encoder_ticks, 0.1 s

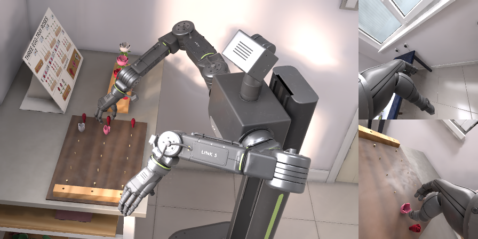R joints 64 90 -85 119 59 -39 34, 444 -374 86, 0 0 -100, 99 16 0, 33, tips 12 17 105, 20 62 105, 5 62 105, -9 33 56, -18 33 50. L joints -17 131 32 118 93 -65 74, 483 272 353, 0 0 -100, -94 -34 0, 81, tips 13 10 103, 18 -89 104, 3 -90 105, -11 -90 102, -24 -88 86. Torso joints 688. Base. Camera 726 1116 1402, -28 -71 -65, -95 29 10
2776,3073,1086,3403,2720,1607,2432,33,12,17,105,20,62,105,5,62,105,-9,33,56,-18,33,50,1850,3539,2416,3393,3104,1305,2885,81,13,10,103,18,-89,104,3,-90,105,-11,-90,102,-24,-88,86,688,0,0,2048

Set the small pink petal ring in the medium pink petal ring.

2771,3070,1082,3397,2722,1619,2421,33,12,17,105,20,62,105,5,62,105,-9,33,56,-17,33,50,1850,3540,2416,3392,3104,1306,2885,81,13,10,103,18,-89,104,3,-90,105,-11,-90,102,-24,-88,86,688,0,0,2048
